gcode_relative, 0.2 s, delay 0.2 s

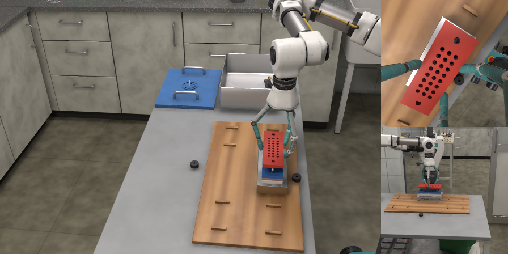R 439 -27 114, 0 0 -100, -99 14 0, 65, tips 0 -48 199, 28 17 198, -30 17 199. Camera 659 1005 889, 2 -83 -56, -100 0 -4

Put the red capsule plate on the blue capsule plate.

G91 G1 X0.3 Y-0.1 Z-9.8 A0.4 B0.1 C-0.1 S49.3
